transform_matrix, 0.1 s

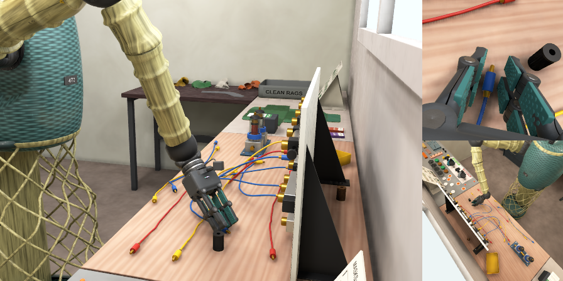R 768 -162 31, 64 -31 -71, -43 -90 0, 26. Camera 1089 -1113 527, -34 90 -27, 94 35 0
matrix: 0.636 -0.434 0.638 0.768 -0.308 -0.901 -0.306 -0.162 0.707 -0.002 -0.707 0.031; gripper: 0.026

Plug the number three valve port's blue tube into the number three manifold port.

matrix: 0.636 -0.434 0.638 0.768 -0.308 -0.901 -0.306 -0.162 0.707 -0.002 -0.707 0.028; gripper: 0.000
